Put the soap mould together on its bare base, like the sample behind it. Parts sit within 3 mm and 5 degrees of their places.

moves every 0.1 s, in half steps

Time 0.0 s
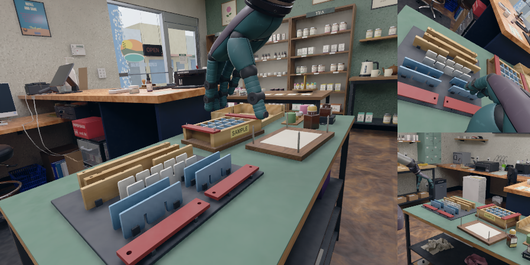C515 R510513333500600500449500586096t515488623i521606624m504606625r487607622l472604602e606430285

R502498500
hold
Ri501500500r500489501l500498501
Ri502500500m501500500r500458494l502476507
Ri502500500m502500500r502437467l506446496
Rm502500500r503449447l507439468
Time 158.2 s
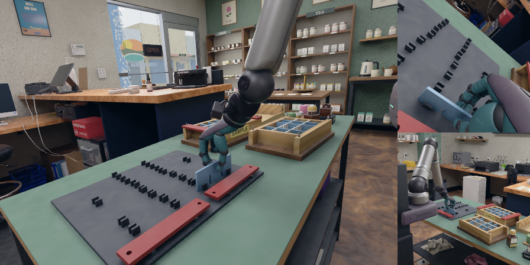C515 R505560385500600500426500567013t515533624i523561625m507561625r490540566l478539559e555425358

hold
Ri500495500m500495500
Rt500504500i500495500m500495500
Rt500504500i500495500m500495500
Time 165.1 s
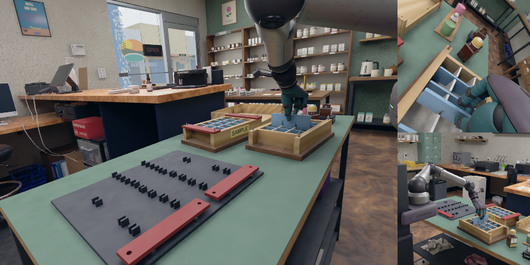C515 R581547452500600502574499567000t515539624i524554626m506554625r490541559l480538556e532471351

R502530500
R502526500e497520503
R502524500
R502518500
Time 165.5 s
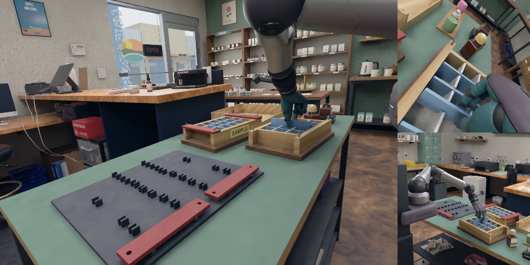C515 R581551452500600502574499567000t515539624i524554626m506554625r490541559l480538556e532474352

hold
hold
hold
hold
R502510500
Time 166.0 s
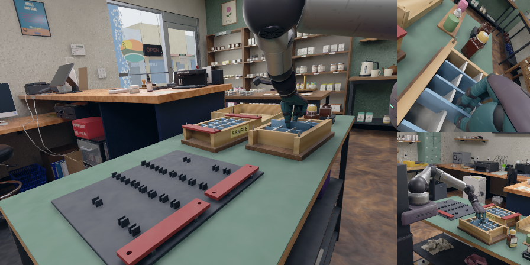C515 R581553452500600502574499567000t515539624i524554626m506554625r490541559l480538556e532475352

R502520500
R504526501
R504524501
R504516501
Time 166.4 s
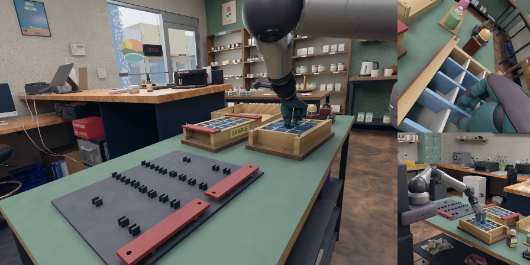C515 R581556452500600502574499567000t515539624i524554626m506554625r490541559l480538556e532476353

hold
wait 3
Rt500506498i499497499m500497498
Rt500499500i500499500m500499500
Rt500498500i500502500m500502500
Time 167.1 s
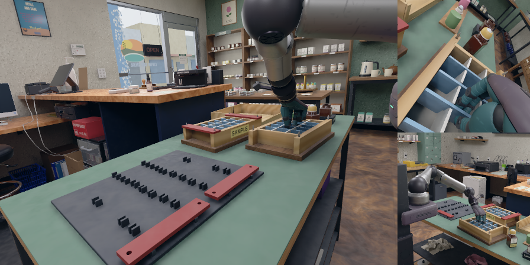C515 R581557452500600502574499567002t515538624i524554626m507555625r490541559l480538556e532477353

Rt500496500i500504500m500504500
Rt500495500i501508500m500507500r500500502l500500501
Ri500506500
Rt500498500m500503500
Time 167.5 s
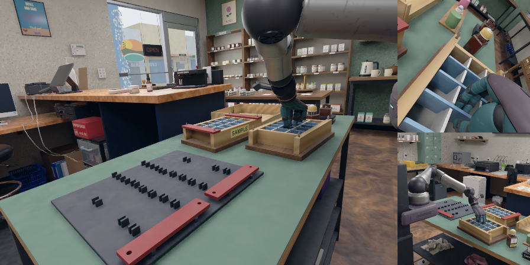C515 R581557452500600502574499567013t515532624i525561626m507561625r490541560l479538557e532477353

Rr500500502l500501501
hold
Rr500500502
Rr500500502l500500501
Rl500500501
Rr499500502
Rr499500502l500501501
R502496500t500494500i500505500m500506500
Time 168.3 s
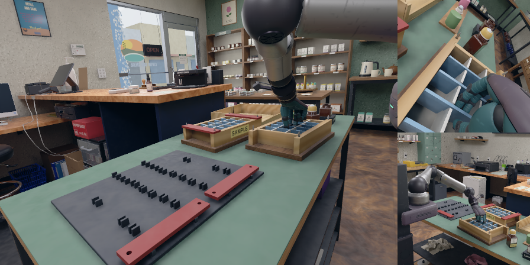C515 R581557452500600502574499567015t515532624i524562626m507561625r490541564l479539559e532477353

R502472500t500483500i500517500m500518500r500500502
R500442498t500481500i500518500m500519500
R491412486500492500500i500514500m500516500e507454463
R480400473500482500500m500510500e511440441
